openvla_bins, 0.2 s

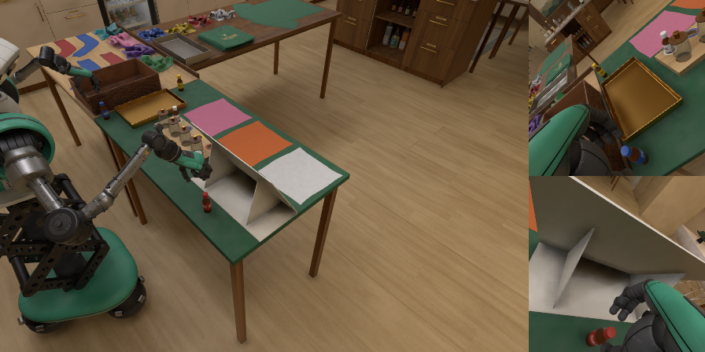R -238 4 1173, -2 72 69, 95 -20 24, 37, tips 14 21 125, 24 73 125, 6 73 125, -10 40 66, -21 39 60. L -790 -380 1535, -2 72 70, -75 45 -49, 41, tips 15 -19 124, 21 -75 125, 4 -75 125, -12 -76 122, -27 -78 110. Base. Camera 1792, 2 -72 -69

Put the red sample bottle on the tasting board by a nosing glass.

141 143 130 128 130 129 97 128 128 128 128 128 128 128 128 128 128 128 128 128 128 128 128 128 128 128 128 128 111 128 128 128 128 128 128 128 128 128 128 128 128 128 128 128 128 128 128
